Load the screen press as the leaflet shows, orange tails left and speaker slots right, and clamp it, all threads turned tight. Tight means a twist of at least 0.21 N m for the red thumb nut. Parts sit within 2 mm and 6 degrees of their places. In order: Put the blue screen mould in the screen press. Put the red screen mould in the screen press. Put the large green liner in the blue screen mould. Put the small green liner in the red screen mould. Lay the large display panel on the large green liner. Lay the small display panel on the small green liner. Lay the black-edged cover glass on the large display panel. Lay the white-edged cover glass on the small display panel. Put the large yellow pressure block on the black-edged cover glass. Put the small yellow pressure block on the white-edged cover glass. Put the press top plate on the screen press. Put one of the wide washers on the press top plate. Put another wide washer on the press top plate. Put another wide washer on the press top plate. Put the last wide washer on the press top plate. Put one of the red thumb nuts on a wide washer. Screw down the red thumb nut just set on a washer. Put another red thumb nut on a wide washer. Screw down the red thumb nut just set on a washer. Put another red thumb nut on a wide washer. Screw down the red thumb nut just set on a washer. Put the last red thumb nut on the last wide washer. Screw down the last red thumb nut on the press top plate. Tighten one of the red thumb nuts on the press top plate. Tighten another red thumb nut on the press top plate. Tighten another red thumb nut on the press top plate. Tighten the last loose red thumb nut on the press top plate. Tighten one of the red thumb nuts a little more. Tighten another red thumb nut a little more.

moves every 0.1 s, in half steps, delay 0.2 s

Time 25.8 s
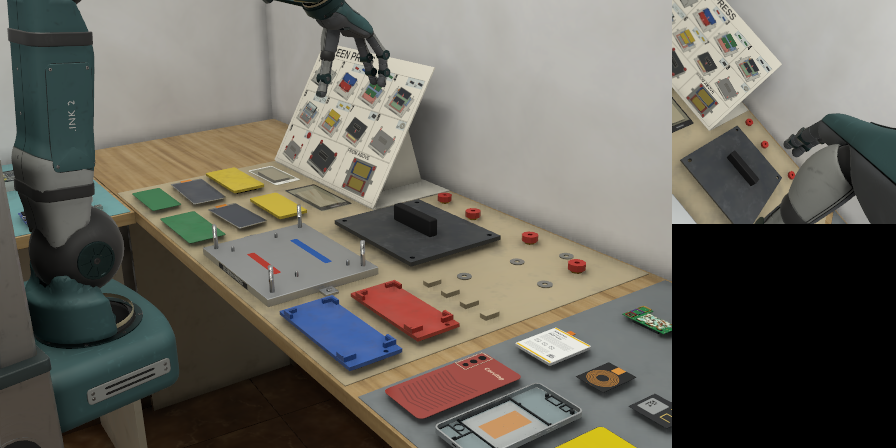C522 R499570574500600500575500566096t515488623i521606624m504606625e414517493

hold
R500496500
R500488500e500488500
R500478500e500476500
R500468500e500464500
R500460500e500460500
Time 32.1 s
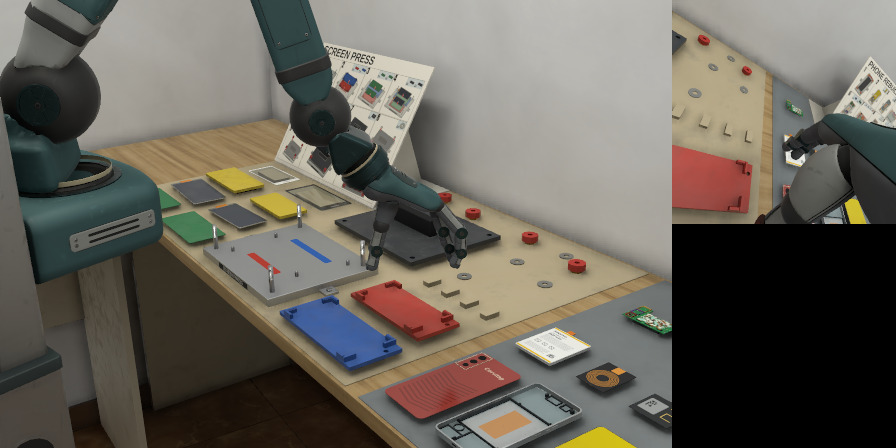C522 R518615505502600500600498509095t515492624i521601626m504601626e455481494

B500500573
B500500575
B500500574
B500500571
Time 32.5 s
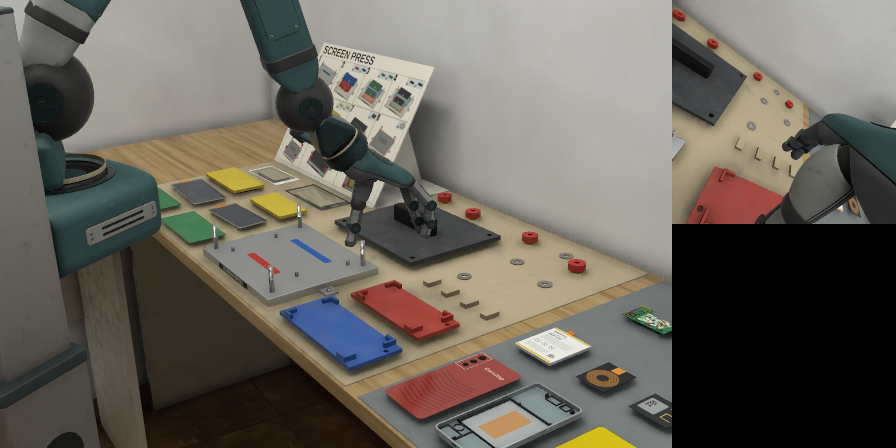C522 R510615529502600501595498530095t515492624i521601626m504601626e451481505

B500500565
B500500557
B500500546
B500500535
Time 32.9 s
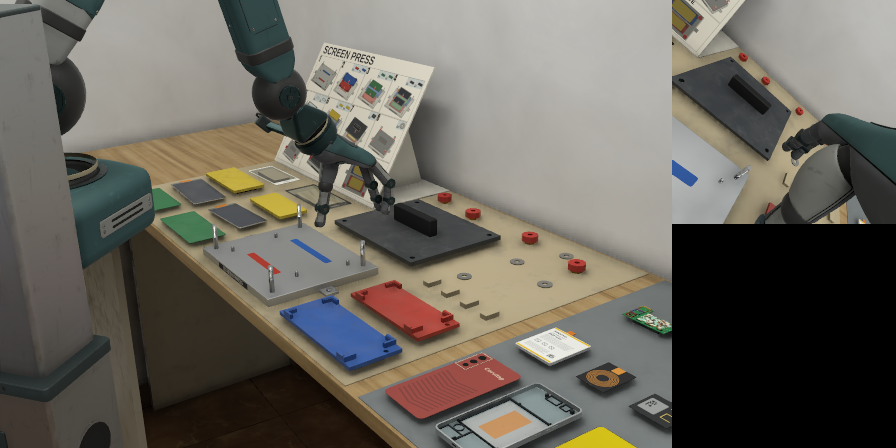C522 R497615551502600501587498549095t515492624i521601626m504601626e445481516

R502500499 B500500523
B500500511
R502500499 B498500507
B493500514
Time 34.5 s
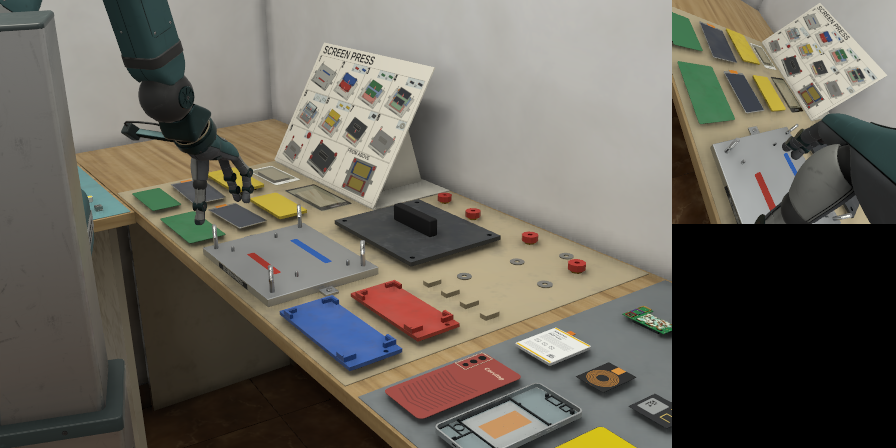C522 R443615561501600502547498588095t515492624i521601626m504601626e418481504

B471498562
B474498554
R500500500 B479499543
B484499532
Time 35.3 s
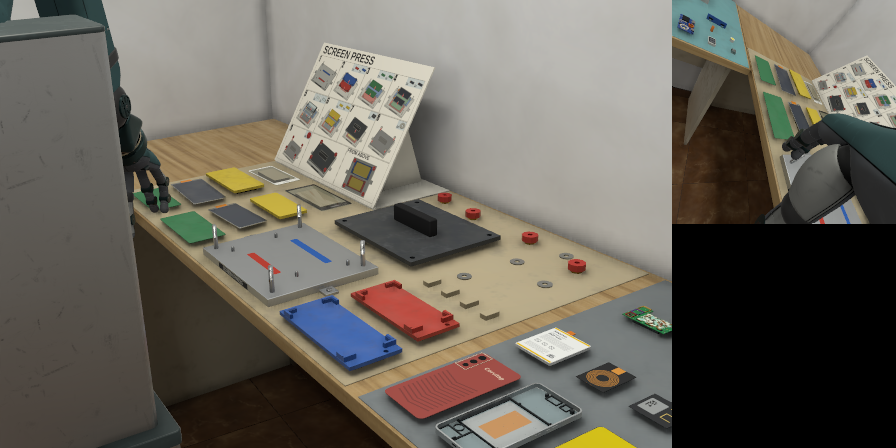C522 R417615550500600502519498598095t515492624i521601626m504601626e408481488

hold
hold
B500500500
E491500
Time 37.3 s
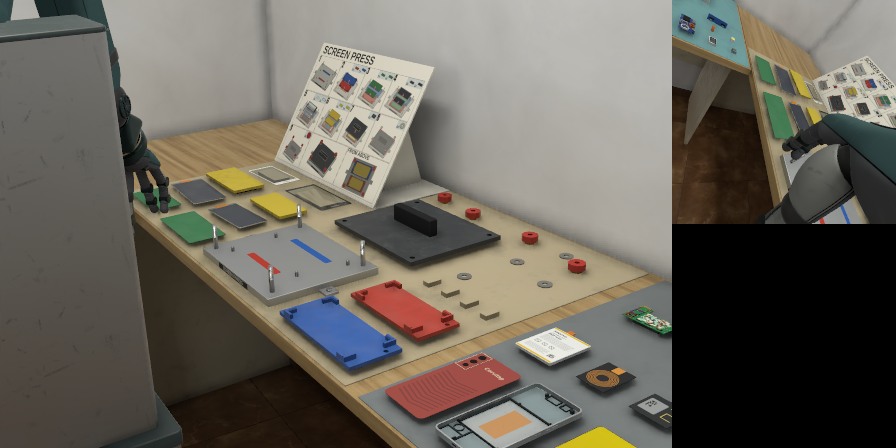C522 R417615550500600502520498598095t515492624i521601626m504601626e408481487

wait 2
R519500488500506500500
R542500474500512500500
R564502459500520500500
R583502447500526500500
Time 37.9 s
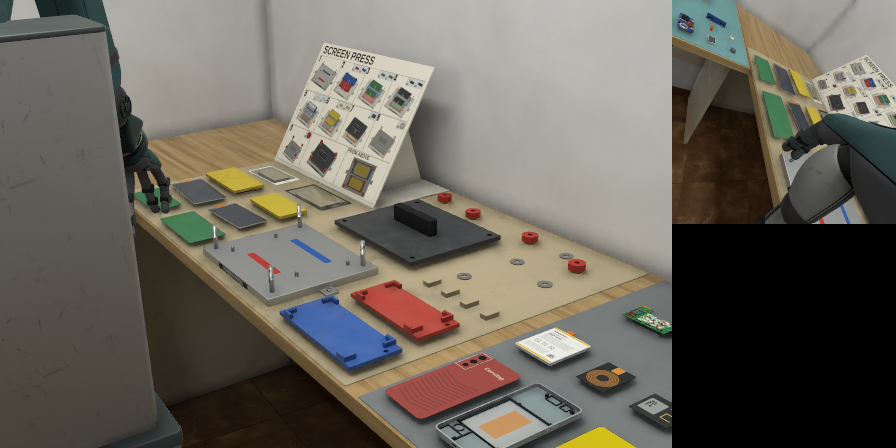C522 R419615549500600502521498598095t515492624i521601626m504601626e409481487

R593502442500528500500
R595502440498530499500
R597502440498530499500
R598502438498532499500
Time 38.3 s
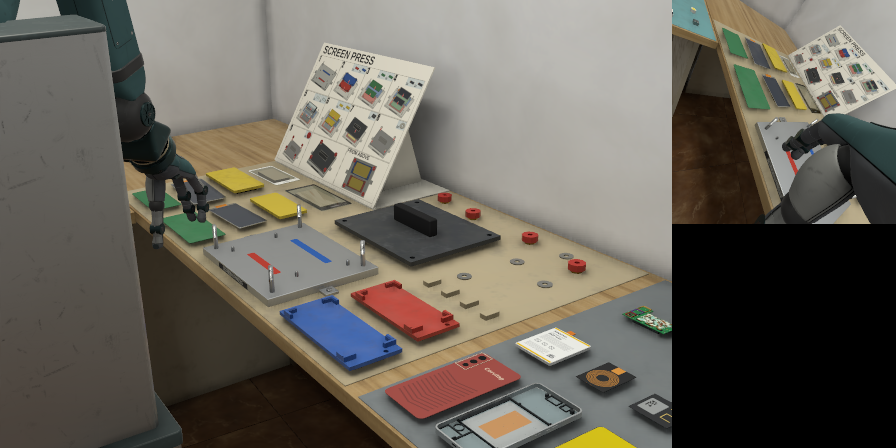C522 R434615539500600502538498592095t515492624i521601626m504601626e416480483

R598502438501532498500
R599502436499532497500
R599502436498530499500
R598500438498530499500
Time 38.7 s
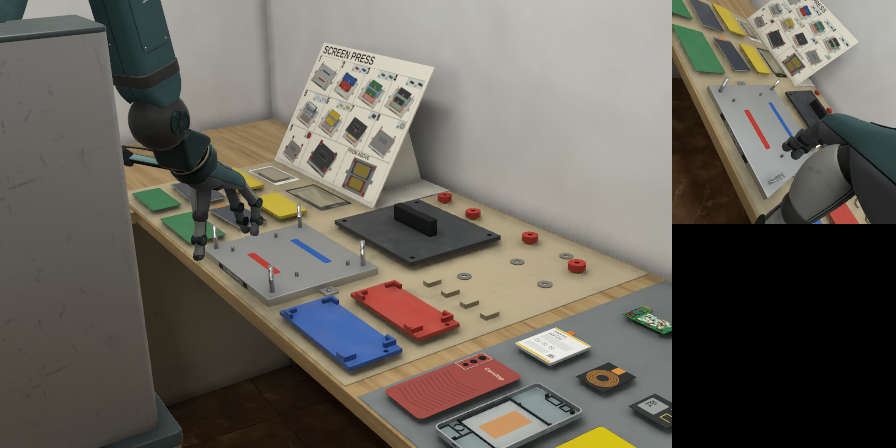C522 R454616526500600502559498581095t515492624i521601626m504601626e424480478

R598500438498530499500
R597502437499528497500
R586502442499524497500
R572502450498520499500
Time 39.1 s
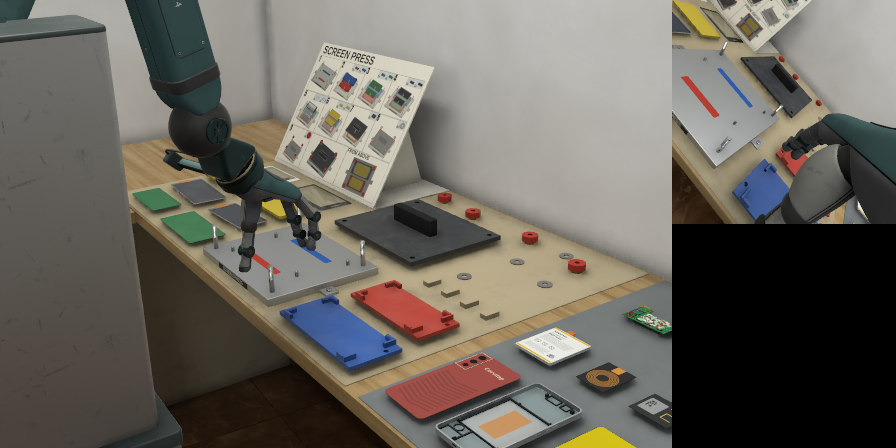C522 R474616513500600501575499566095t515492624i521601626m504601626e433480472

R552500464500514500500
R535500477501510498500
R518500485
R507500492
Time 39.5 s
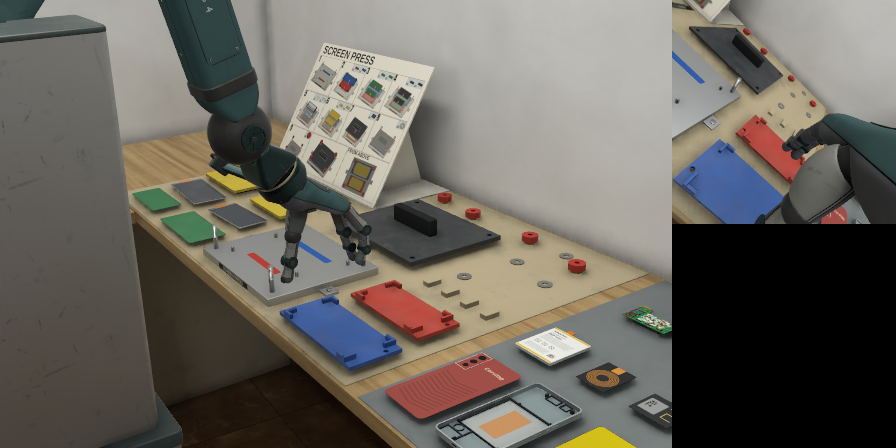C522 R489616504501600501584499554095t515492624i521601626m504601626e439482468

hold
hold
hold
hold
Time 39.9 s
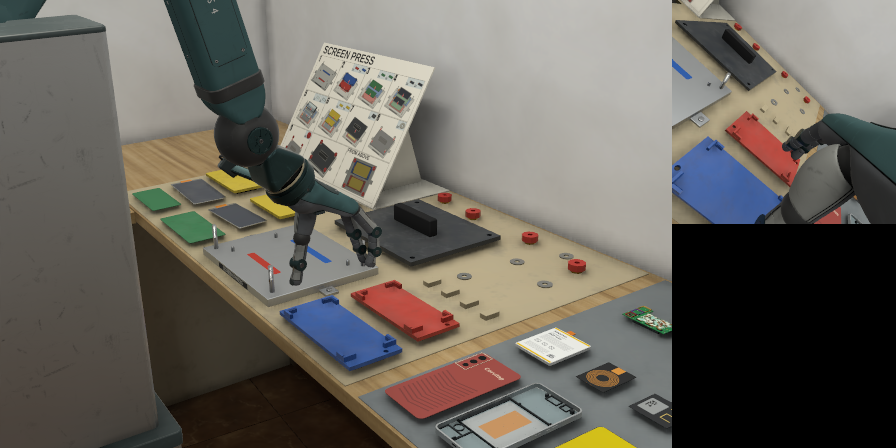C522 R491616502502600501586498552095t515492624i521601626m504601626e440482467

R501520503499500502500
R501542505499498502500
R505564510
R505576510499498502500
R503572507
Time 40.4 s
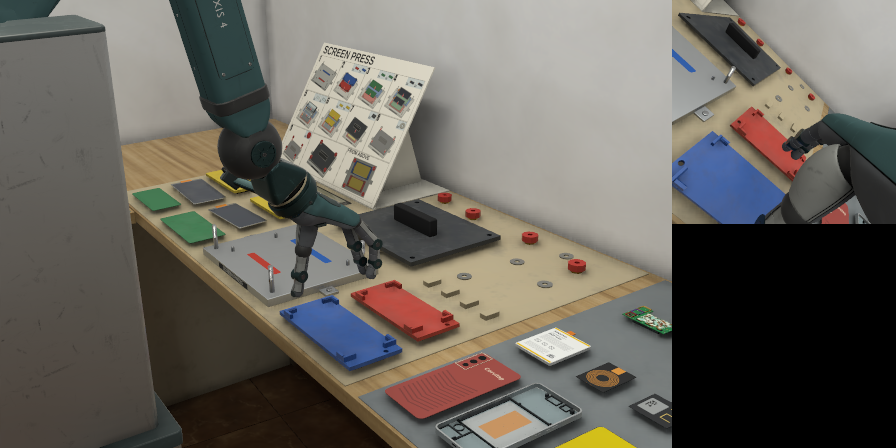C522 R491622503501600500585499552095t515492624i521601626m504601626e444485469

R502558504499498502500
R501544503498500503500
R499536502
R500526500
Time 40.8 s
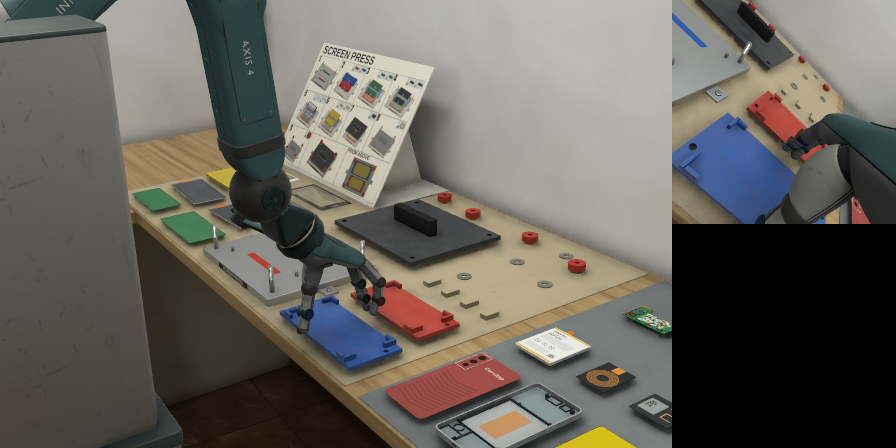C522 R492637504499600499585501553095t515492624i521601626m504601626e454497476

R500518500
R500510500
hold
hold
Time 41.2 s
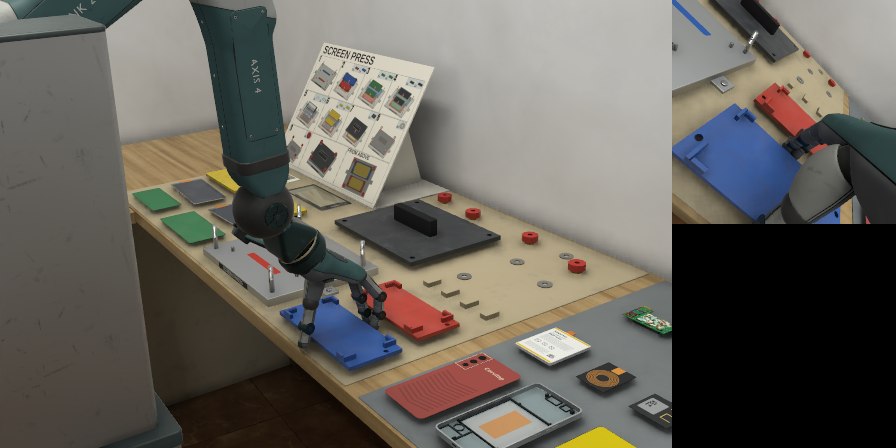C522 R492641504499600499585501553094t515492624i521601626m504601625e457502478

R498506499498500503500
hold
R497500501500500500500m499501501
R497492501502500497500t500505500i500498500m499494501
Rm500495500
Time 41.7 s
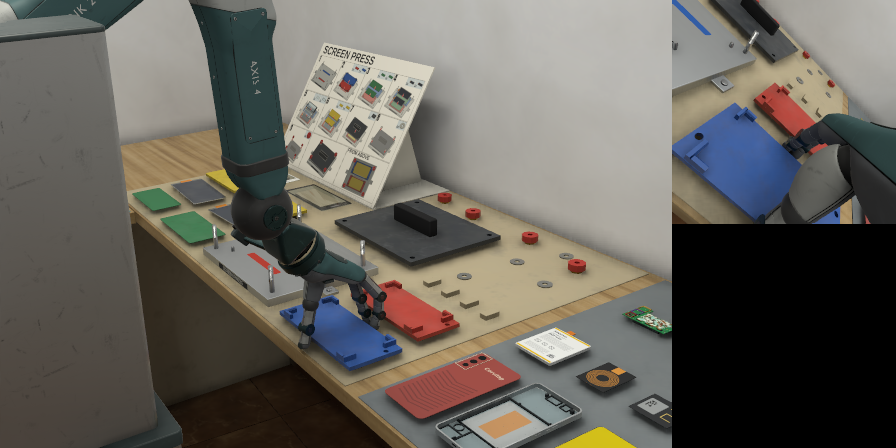C522 R492642504500600499585501553094t515492624i521601626m505601625e457502478

R498496499t500504500i500497500
R500498500t500504500i500497500m500496500
Rt500504500i500497500m500495500
Rt500504500i500497500m500495500
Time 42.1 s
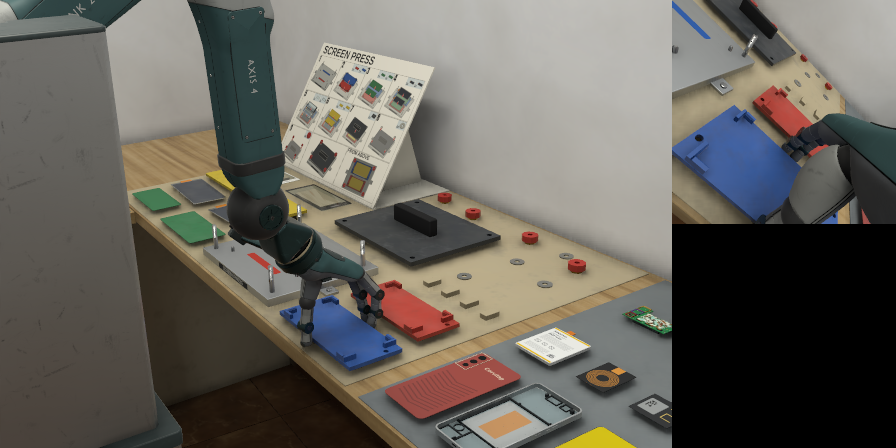C522 R492641504501600501585499553086t515497625i521599626m504596625e457501478

Rt500499500i500497500m500501500
Ri500500499
Rt500505501i500501500m500498500
Rt500510501i500497501m500496500
Rt500513501i500494501m500495500
hold
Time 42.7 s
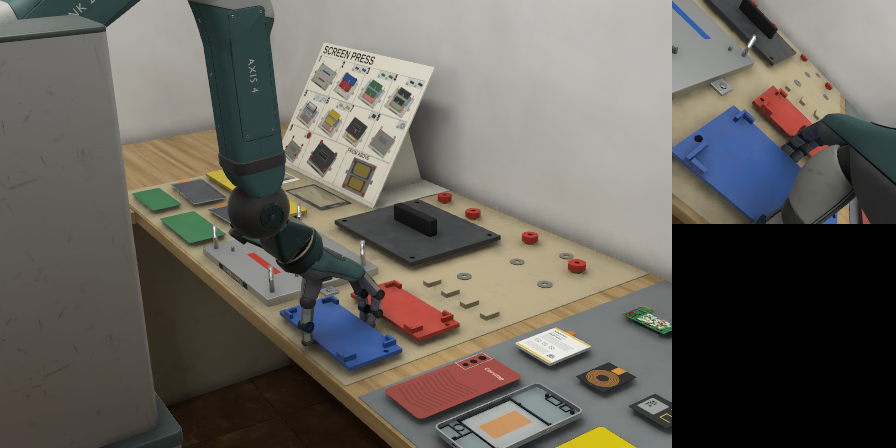C522 R492640504501600500585499553082t515499625i521596625m504595625e457501478

Rm500495500
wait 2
R500480500
R502458501
R507430504
R517414510
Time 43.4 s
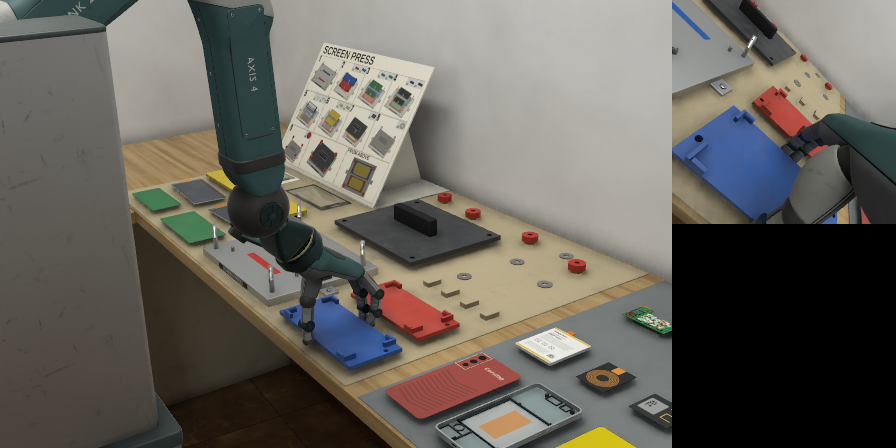C522 R492639504501600500585499553080t515500625i521595626m504595625e456500477

R546436528
R575468546
R581490551
R572496543
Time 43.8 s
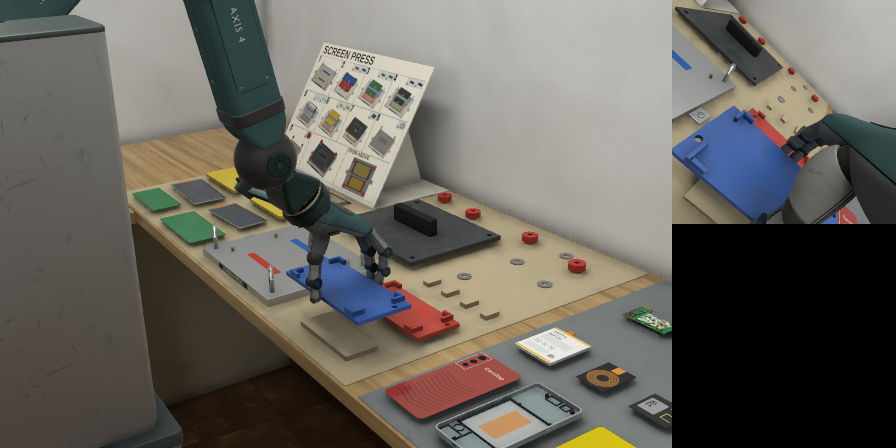C522 R497624507501600501585499553080t515500625i521595626m504595625e448490472

R550496530
R531498519
R515498509
hold
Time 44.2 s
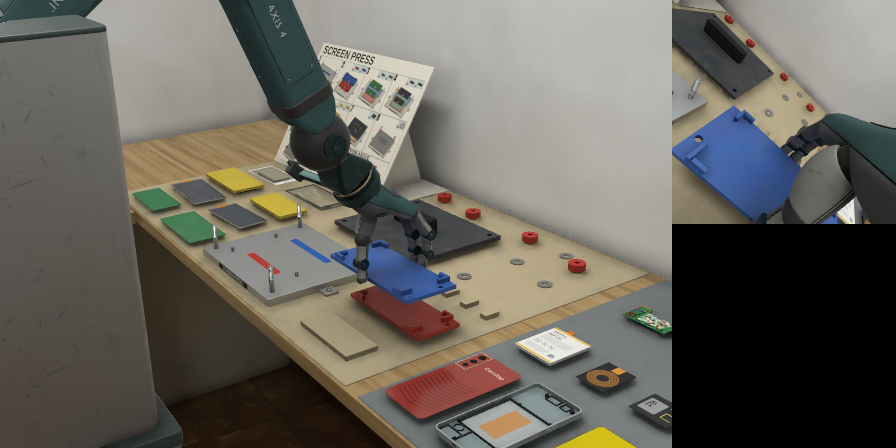C522 R512623516501600500585500553080t515500625i521595626m504595625e452494475

R500498500
hold
hold
B507500500
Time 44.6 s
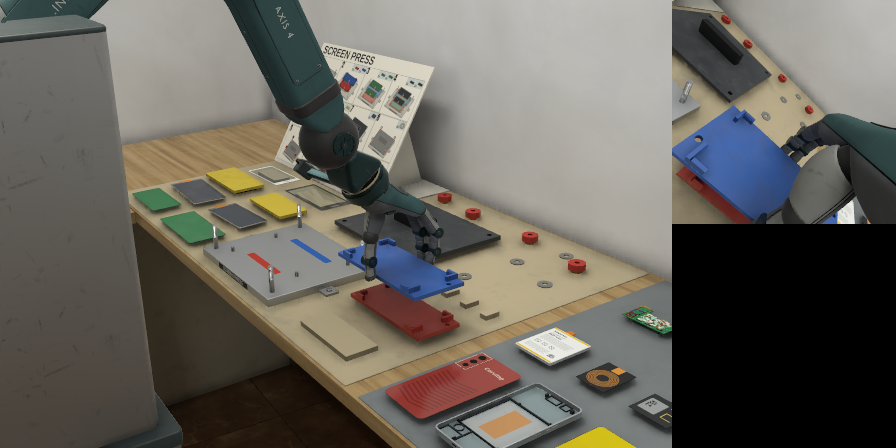C522 R514623518501600500585499553080t515500625i521595626m504595625e453495475

B518500501
B531500502
B542500503
B551500503
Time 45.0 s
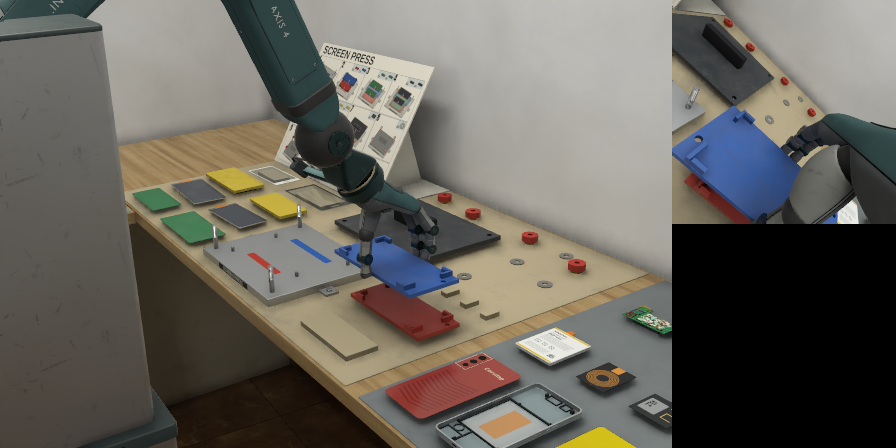C522 R512623522501600501585499553080t515500625i521595626m504595625e451495478

B558500503
B563500503
B563500503
B561500503
